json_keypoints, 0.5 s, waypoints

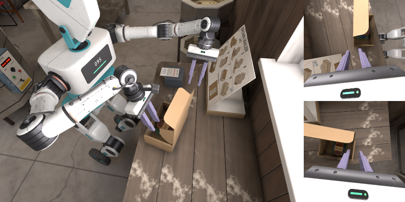R 509 -143 984, 32 2 -95, 4 -100 0, 36. L 585 142 990, -2 -40 -92, -98 -17 9, 35. Base. Camera 721 -473 1634, -33 52 -79, 89 45 -7
{"right": {"points": [470.6, -144.5, 1097.5, 507.8, -114.7, 983.9, 510.2, -170.6, 983.8]}, "left": {"points": [587.2, 190.0, 1100.0, 558.4, 137.9, 992.3, 612.1, 147.0, 987.4]}, "base": [0.0, 0.0, 0.000]}

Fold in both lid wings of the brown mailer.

{"right": {"points": [488.9, -140.7, 1098.9, 522.2, -110.8, 984.1, 524.8, -166.7, 983.9]}, "left": {"points": [588.2, 180.1, 1097.8, 559.6, 142.7, 984.1, 614.3, 143.7, 983.2]}, "base": [0.5, 0.0, 0.000]}
